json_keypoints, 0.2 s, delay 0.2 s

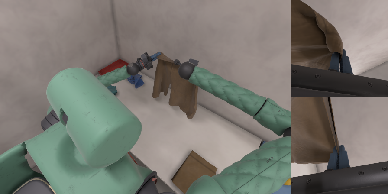R 807 72 537, 85 18 -50, 49 11 87, 3. L 809 336 526, 85 -42 31, -28 14 95, 4. Base. Camera 19 -218 1124, 52 45 -73, 65 -76 0
{"right": {"points": [704.9, 50.8, 597.7, 800.9, 70.6, 527.5, 812.2, 73.0, 547.5]}, "left": {"points": [706.9, 386.6, 488.5, 805.8, 337.9, 537.4, 812.5, 334.6, 514.6]}, "base": [0.0, 0.0, 0.000]}

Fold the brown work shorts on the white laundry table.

{"right": {"points": [705.0, 49.3, 596.5, 802.0, 68.8, 527.7, 811.7, 70.8, 545.1]}, "left": {"points": [707.0, 387.6, 488.2, 806.1, 339.0, 536.5, 812.4, 336.0, 515.6]}, "base": [0.0, 0.1, 0.000]}
